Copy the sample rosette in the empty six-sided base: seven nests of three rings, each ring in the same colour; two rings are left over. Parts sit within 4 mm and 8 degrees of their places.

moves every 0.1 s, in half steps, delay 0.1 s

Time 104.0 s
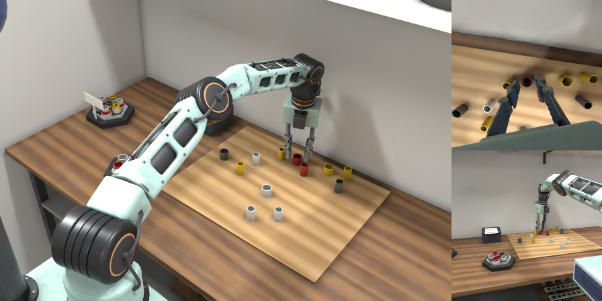C538 R553717530504600508596499472036e488636464

R500500500500500500500
hold
hold
hold
R497476500
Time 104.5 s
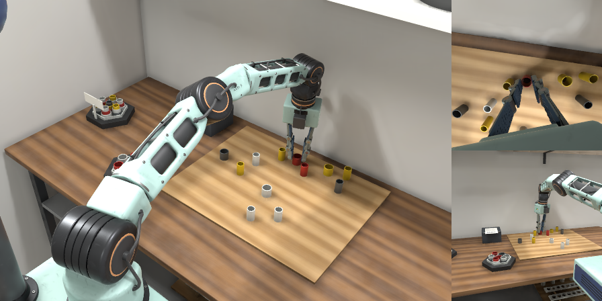C538 R553717530504600508596499472026e488636463

R490452499500502500500
R466436495500504500500e458446503
R439438491499506501500e431430505
R414450488499508501500
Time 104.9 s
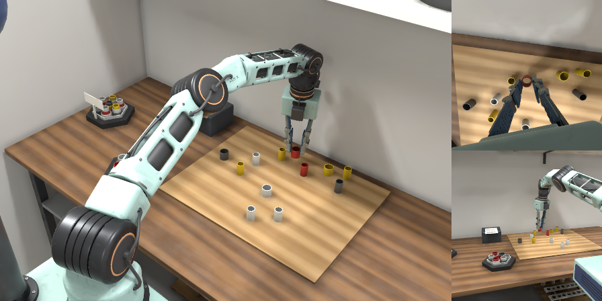C538 R549707529504600509595499470026e480624464

R398468484497510500500
R392486481497512500500
R392494481497512500500
R392498481499510501500e409454484
